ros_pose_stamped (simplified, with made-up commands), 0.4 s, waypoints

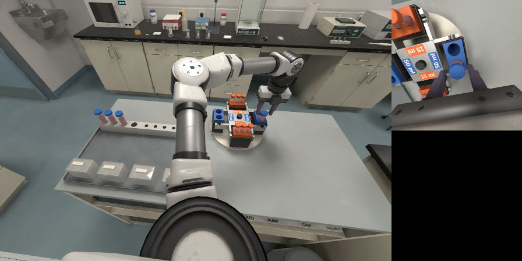R 773 -246 147, 1 1 -100, 3 -100 -1, 46. Base. Head 6 50. Camera 247 8 611, 64 7 -77, 11 -99 0
pose: {position: {x: 0.7733, y: -0.2462, z: 0.1471}, orientation: {x: -1.000, y: -0.016, z: -0.006, w: 0.005}}
gripper: {position: 0.0462}
base: {forward: 0.0000, left: 0.0000, turn_left: 0.000}
head: {pan: 0.105, tilt: 0.874}

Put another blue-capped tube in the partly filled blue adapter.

pose: {position: {x: 0.7709, y: -0.2031, z: 0.1939}, orientation: {x: -0.998, y: -0.061, z: -0.007, w: 0.005}}
gripper: {position: 0.0562}
base: {forward: 0.0000, left: -0.0008, turn_left: 0.000}
